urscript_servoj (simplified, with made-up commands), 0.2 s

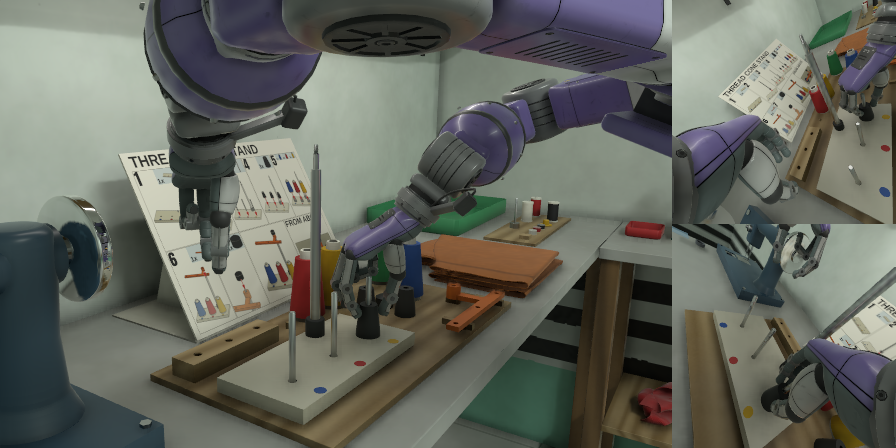R joints 105 26 -103 114 38 -59 64, 450 53 72, 2 -1 -100, 77 64 1, 23, tips 15 28 124, 24 66 125, 6 66 125, -10 42 58. L joints 137 71 -118 105 100 -42 -11, 517 273 182, 1 0 -100, -77 64 -1, 35, tips 15 -22 124, 24 -72 125, 6 -72 125, -10 -40 66. Torso joints 417. Base. Camera 41 734 360, 55 -81 -21, -82 -57 1
right: servoj([1.8377, 0.4554, -1.7923, 1.9960, 0.6551, -1.0270, 1.1222])
right: rq_move(194)
right: set_thumb([0.015, 0.028, 0.124])
right: set_index([0.024, 0.066, 0.125])
right: set_middle([0.006, 0.066, 0.125])
right: set_ring([-0.010, 0.042, 0.058])
left: servoj([2.3929, 1.2418, -2.0641, 1.8412, 1.7504, -0.7402, -0.1921])
left: rq_move(161)
left: set_thumb([0.015, -0.022, 0.124])
left: set_index([0.024, -0.072, 0.125])
left: set_middle([0.006, -0.072, 0.125])
left: set_ring([-0.010, -0.040, 0.066])
set_torso([0.417])
set_base([0.000, 0.000, 0.0000])

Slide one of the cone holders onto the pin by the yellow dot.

right: rq_move(177)
right: set_thumb([0.015, 0.024, 0.124])
right: set_index([0.024, 0.070, 0.125])
right: set_middle([0.006, 0.070, 0.125])
right: set_ring([-0.010, 0.041, 0.058])
left: set_ring([-0.010, -0.040, 0.067])
set_base([0.000, 0.000, -0.0002])
